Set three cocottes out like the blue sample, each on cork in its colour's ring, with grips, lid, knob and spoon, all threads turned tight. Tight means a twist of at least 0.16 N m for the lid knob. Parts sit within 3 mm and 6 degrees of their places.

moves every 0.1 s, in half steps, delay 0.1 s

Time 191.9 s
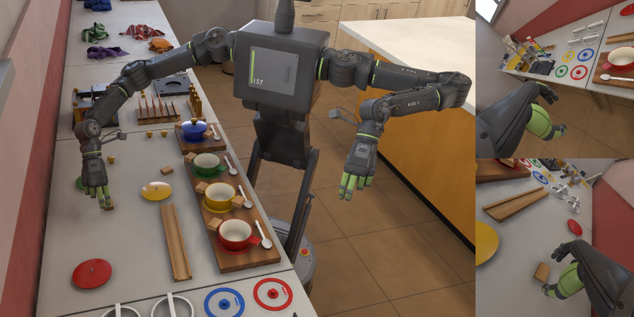C534 R400723517500600500531500405057t515511625i524583626m507583625r491540566l479539559e416655606 L581675478500600500541500591053t515487624i524419626m506420625r490460566l478461559e661624534

R510530507
R505522504
R502510501
hold
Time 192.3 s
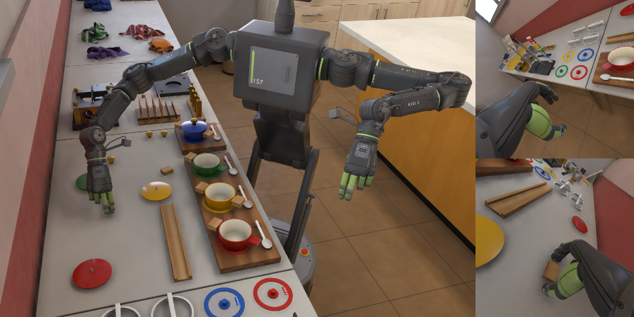C534 R401729518500600500530500405057t515511625i524583626m507583625r491540566l479539559e417657606 L581675478500600500541500591053t515487624i524419626m506420625r490460566l478461559e661624534

R499498502
hold
Rt500506500i500495500m500494500
Rt500512500i500489500m500488500
Ri500488500m500488500
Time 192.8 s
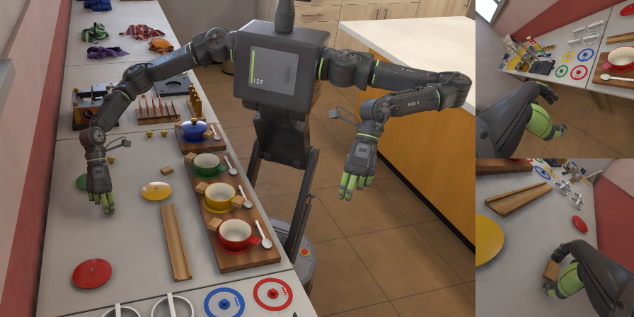C534 R401729518500600500530500405046t515516625i524578626m507577625r491540566l479539559e417657606 L581675478500600500541500591053t515487624i524419626m506420625r490460566l478461559e661624534

Rt500511500m500493500
Rt500499500m500499500
Rt500505499i499497499m500497499
Rt501511497i499494498m500494498r500500497l500500498
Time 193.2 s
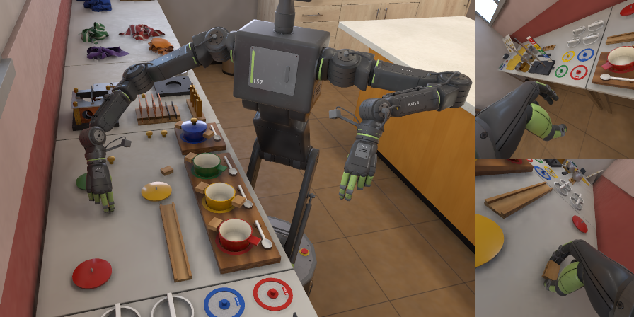C534 R401728518500600500530500405037t515520625i524571626m507571625r491540566l479539559e417657606 L581675478500600500541500591053t515487624i524419626m506420625r490460566l478461559e661624534

Rt501517496i499493498m499493498
Rr500500497l501500497
R502496501t501516496i499491498m500491497r500500497
R502494501l501501498
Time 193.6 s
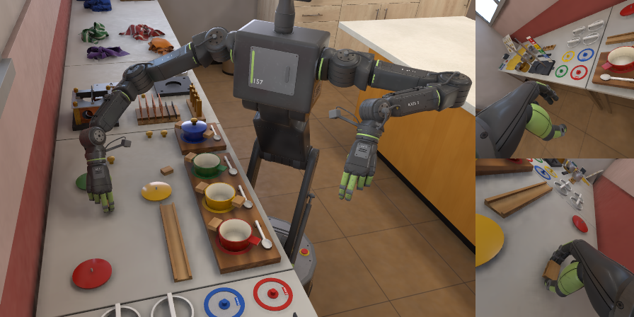C534 R401728518500600500530500405034t515522624i523571625m506571625r491540562l479539556e417657606 L581675478500600500541500591053t515487624i524419626m506420625r490460566l478461559e661624534

R499478502r500500497l500500498
R499458502e488474508
R500432500m499492498r499500497l500500498
R505414502500496500500
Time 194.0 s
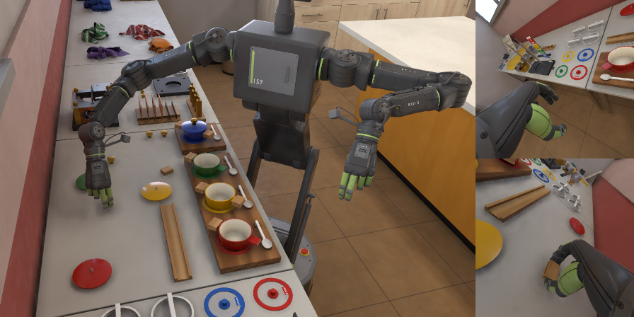C534 R401722518500600500530500405034t515522624i523571625m507571625r491539560l479539554e415654607 L581675478500600500541500591053t515487624i524419626m506420625r490460566l478461559e661624534

R528412510500482500500
R555426520500466500500t501516497r500501499l500501498
R575458524501452498500
R584486528501446498500
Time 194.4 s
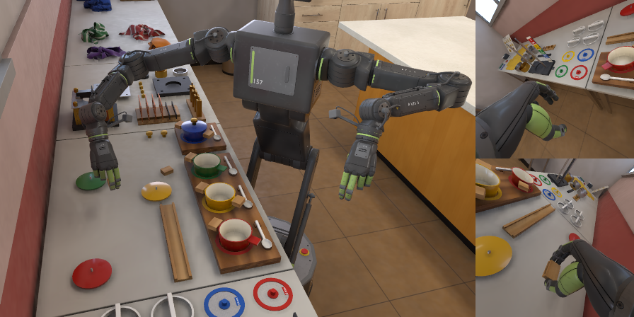C534 R409706520499600500546500411034t515521624i523571625m506571625r490540558l479540552e413647612 L581675478500600500541500591053t515487624i524419626m506420625r490460566l478461559e661624534

R590498529499442497500r500501499l500501499
R589498531499442497500
R591498532500442500500
R589498531500442500500r500502499e502504486
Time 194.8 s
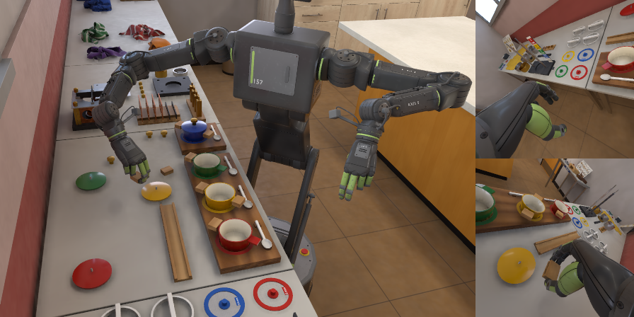C534 R431705527499600500583500444034t515521624i523571625m506570625r490541556l478541551e413648612 L581675478500600500541500591053t515487624i524419626m506420625r490460566l478461559e661624534

R589498531501442498500e503506479
R587498530501444498500e504510476
R587498530501444498500
R588498533501442498500
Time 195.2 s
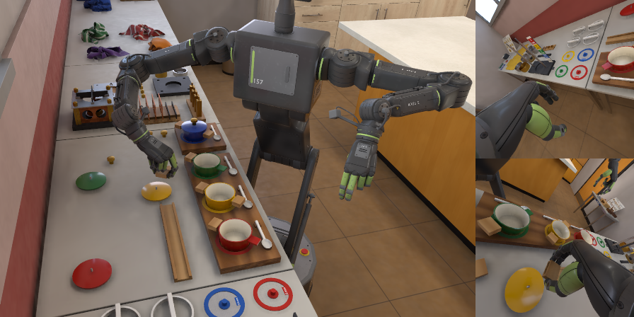C534 R450705534500600500599500484034t515521624i523571625m506570625r490543556l478541551e414650607 L581675478500600500541500591053t515487624i524419626m506420625r490460566l478461559e661624533

R589498531500442500500
R587498530500444500500
R587496530501444498500
R587496532501444498500
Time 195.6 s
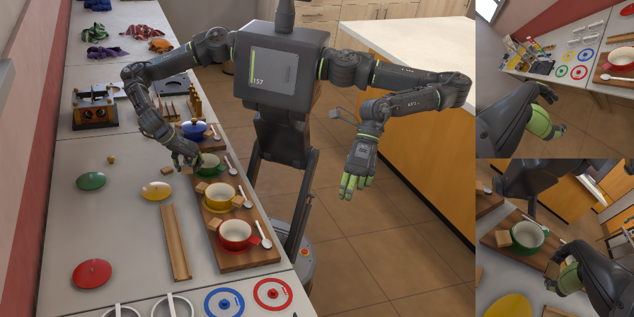C534 R467705539500600500597500522034t515521624i523571625m506570625r490543556l478541551e416653600 L581675478500600500541500591053t515487624i524419626m506420625r490460566l478461559e661624534

R587498532500442500500
R587498530500442500500e531520431
R587498530501444498500e537518427
R585502531501444498500
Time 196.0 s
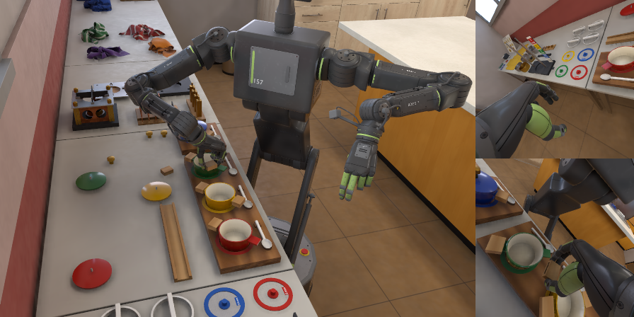C534 R486705546500600500579500562034t515521624i523570625m506570625r490543556l478541551e422658587 L581675478500600501541500591053t515487624i524419626m506420625r490460566l478461559e661624533

R581516529500448500500
R571532527500454500500
R544542519501470498500
R517544510499488497500
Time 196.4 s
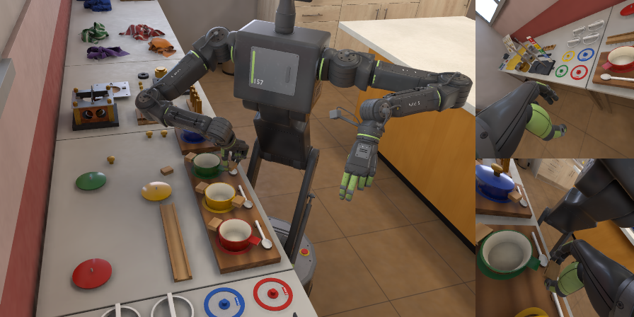C534 R503712551500600500549500587034t515521624i523571625m506570625r490543556l478541551e435666571 L582675478500600501540500591053t515487624i524419626m506420625r490460566l478461559e661624534

R503530503
R498510504500500500500
hold
hold
